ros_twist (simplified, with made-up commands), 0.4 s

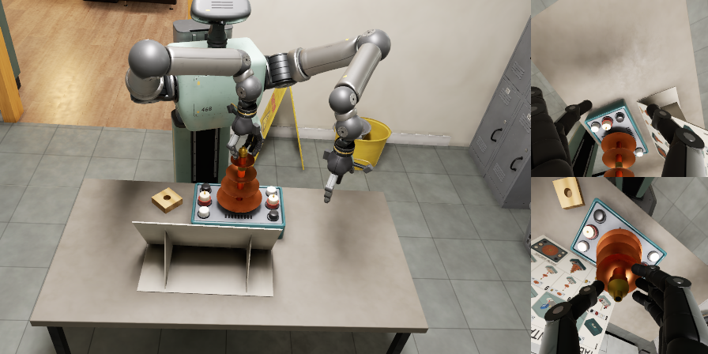R 301 21 307, 0 0 -100, -34 94 0, 45, tips 0 -32 144, 23 26 146, 0 31 147, -23 26 146. L 521 241 283, 0 0 -100, 66 -75 0, 80, tips 0 50 145, 23 -103 129, 0 -48 146, -23 -103 129. Base. Camera 1428 -445 1245, -68 34 -65, 37 93 9

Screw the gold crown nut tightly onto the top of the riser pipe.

right_twist: {linear: {x: -0.002, y: -0.003, z: -0.001}, angular: {x: 0.00, y: 0.00, z: 1.94}}
right_gripper: {position: 0.043}
right_thumb: {thumb_x: 0.000, thumb_y: 0.007, thumb_z: 0.002}
right_index: {index_x: 0.000, index_y: 0.004, index_z: -0.001}
right_middle: {middle_x: 0.000, middle_y: -0.007, middle_z: 0.001}
right_ring: {ring_x: 0.000, ring_y: 0.000, ring_z: 0.000}
left_twist: {linear: {x: 0.000, y: 0.000, z: 0.000}, angular: {x: 0.00, y: 0.00, z: 0.00}}
left_gripper: {position: 0.080}
left_thumb: {thumb_x: 0.000, thumb_y: 0.000, thumb_z: 0.000}
left_index: {index_x: 0.000, index_y: 0.000, index_z: 0.000}
left_middle: {middle_x: 0.000, middle_y: 0.000, middle_z: 0.000}
left_ring: {ring_x: 0.000, ring_y: 0.000, ring_z: 0.000}
cmd_vel: {linear: {x: 0.000, y: 0.000}, angular: {z: 0.000}}
